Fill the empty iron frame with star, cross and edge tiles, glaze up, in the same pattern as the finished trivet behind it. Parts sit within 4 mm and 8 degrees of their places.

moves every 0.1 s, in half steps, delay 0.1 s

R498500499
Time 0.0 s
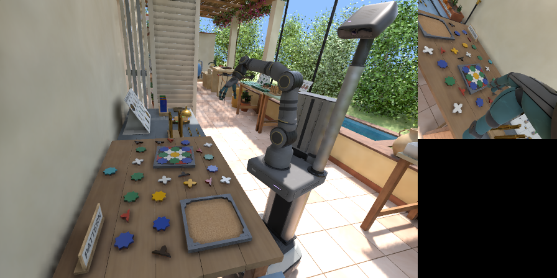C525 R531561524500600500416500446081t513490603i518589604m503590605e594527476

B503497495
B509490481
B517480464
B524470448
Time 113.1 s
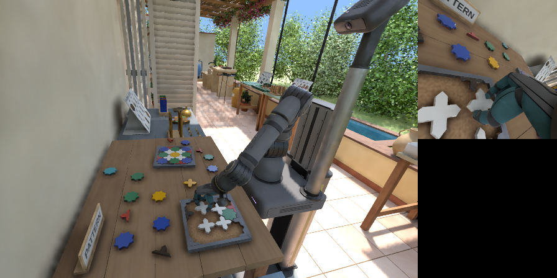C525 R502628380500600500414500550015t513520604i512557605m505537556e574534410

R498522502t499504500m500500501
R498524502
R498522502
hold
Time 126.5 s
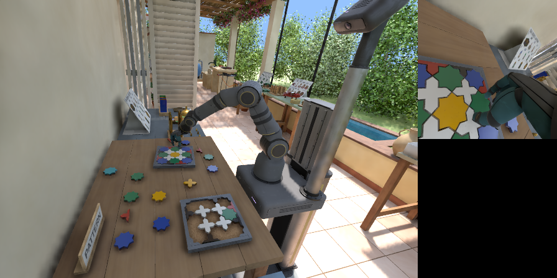C525 R460625490500600500426500567020t512517605i512562605m505536562e540538442

R454498635502526502500
R454502631502526502500
R458506621502524502500
R465508601502522502500
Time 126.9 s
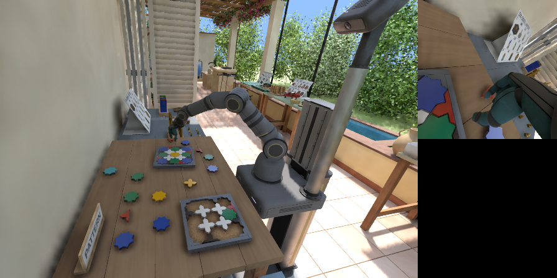C525 R452625512500600499437501578020t512517605i512562605m505536562e530548452

R471506579502516502500
R482504547502510500500
hold
hold
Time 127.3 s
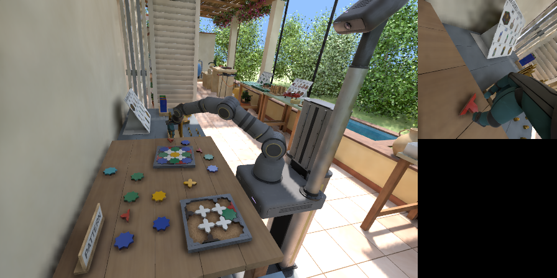C525 R447626527500600500445500584020t512517605i512562605m505536562e524559461

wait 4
R500500498
hold
hold
hold
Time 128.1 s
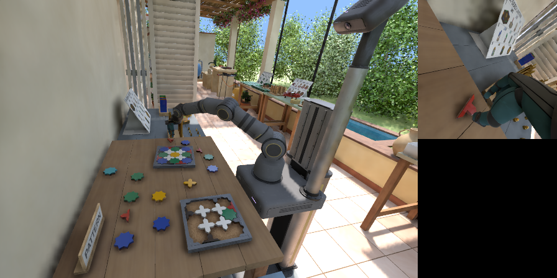C525 R447626527500600500446500584020t512517605i512562605m505536562e524560461

R500512500
R500526500
R500540500
R500542500
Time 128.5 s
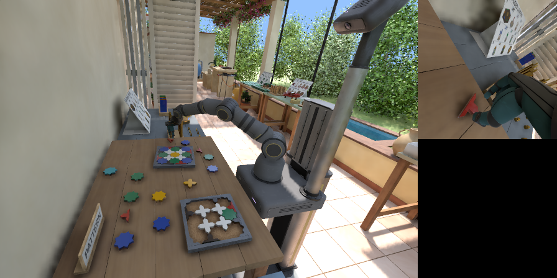C525 R447629527500600500446500584020t512517605i512562605m505536562e524560461

R500538500
R500528500
hold
hold
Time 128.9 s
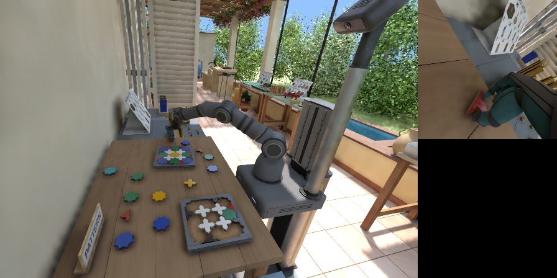C525 R447635527500600500446500584020t512517605i512562605m505536562e523563461

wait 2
Rt500506500i500496500
hold
Rt500506500i500496500
Rt500505500i500496500
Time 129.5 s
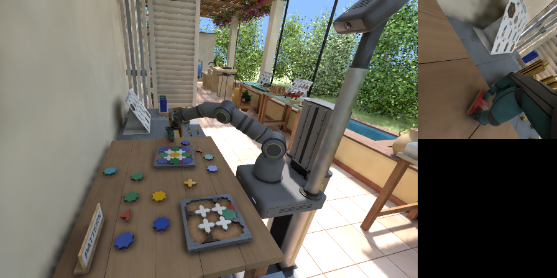C525 R447635527500600500446500584015t512520605i512560605m506536562e522563461

Rt500505500i500496500
Rt500505500i500496500
Rt500505500i500495500
Rt500505500
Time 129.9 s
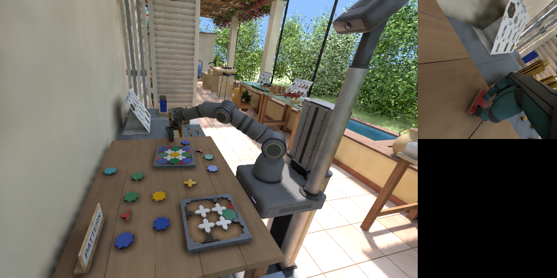C525 R447635527500600500446500584007t512526605i512555605m506536562e522563461

Rt500502499i500499500
Rt501506498i501495499m500500499
R500492500i501495498m500500497
R500478500t501507498i501493498
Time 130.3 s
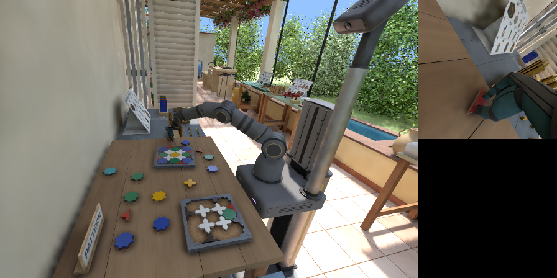C525 R447635527500600500446500584005t512528605i513554606m506536562e522563461

R502462488m500500497
R507452470500502500500m500500497
R516452440500504500500
R523460413500504500500
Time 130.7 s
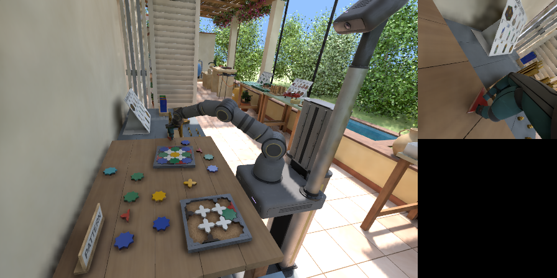C525 R447631526500600500446500584004t513528604i513554605m506536558e523560460

R532474389500506500500m500501498
R536484375500506500500
R538492365500508500500
R540496363500508498500
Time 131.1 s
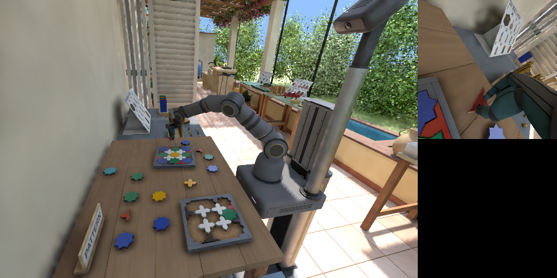C525 R452625510499600500448499586004t513528604i513554605m506537556e528550447

R540500361498508498500
R540500363498508498500
R538500361500508498500
R538500361500508498500
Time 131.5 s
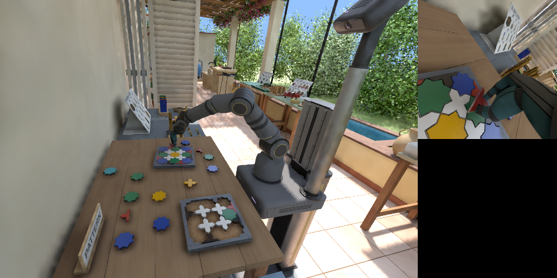C525 R458625487499600500452500588004t513528604i513554605m506537556e535543431

R538500361500508498500
R538500363500508500500
R540500363500508498500
R540500361500508498500
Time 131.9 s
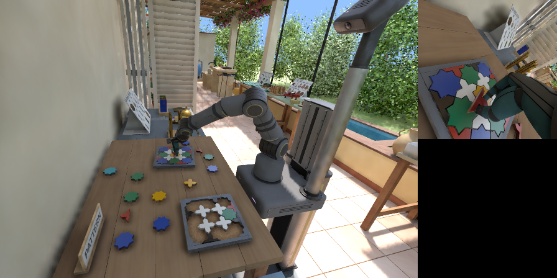C525 R465625465499600500456500590004t513528604i513554605m506537556e544540419

R538500361500508498500
R538500363500508500500
R538500363500508500500
R538500363500508500500
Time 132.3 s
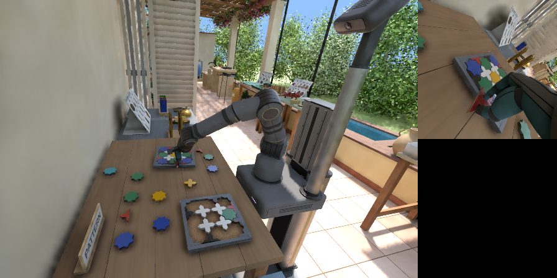C525 R471625442500600500460500592004t513528604i513554605m506537556e552539410

R538500363500508498500
R538500363500508498500
R538500363498508498500
R538500363498508500500
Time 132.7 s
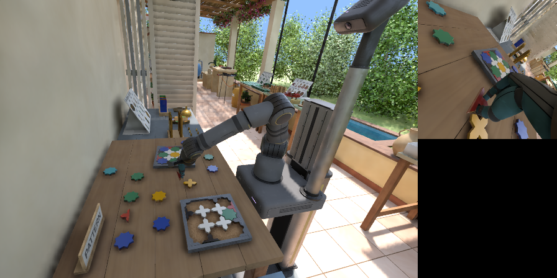C525 R478625419500600501464499593004t513528604i513554605m506537556e559541404

R538500365498508500500
R538500365500508500500
R538500365500508498500
R538500365500506498500
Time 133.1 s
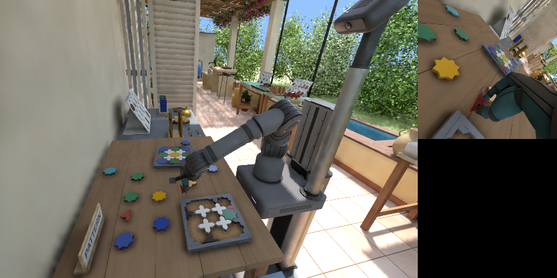C525 R484625396499600500469500595004t513529604i513554605m506537556e562545397

R538504369498506498500
R536510375498506500500t500505499
R531516391498506500500
R525518411500506500500
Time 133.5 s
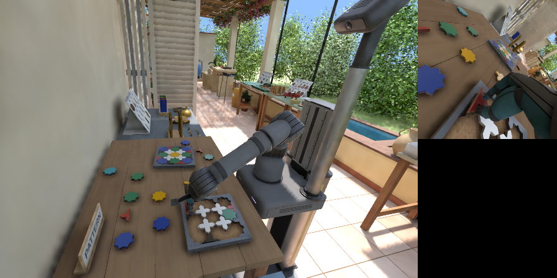C525 R491625374500600500473500596005t513528604i513554605m506537556e563552390

R518516441
R509510468
hold
hold
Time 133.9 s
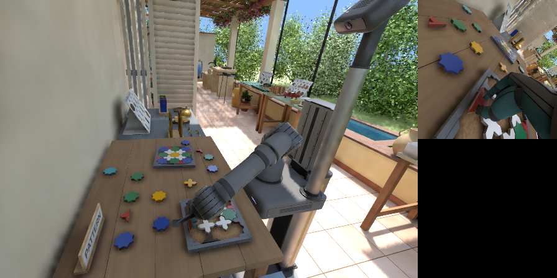C525 R495628362500600501475499597005t513528605i513553605m506537556e561559386

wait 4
R498498504
hold
hold
hold
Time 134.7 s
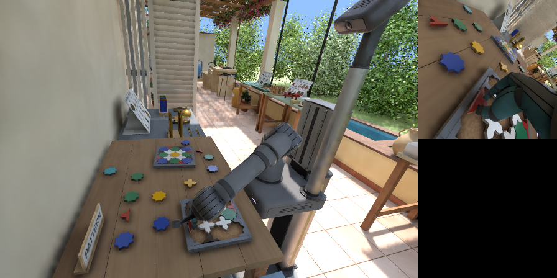C525 R494628362500600500475499597005t513528605i513553605m506537556e561559386

hold
R500504500500502500500
R502508500500504500500
R502516500
R500520500
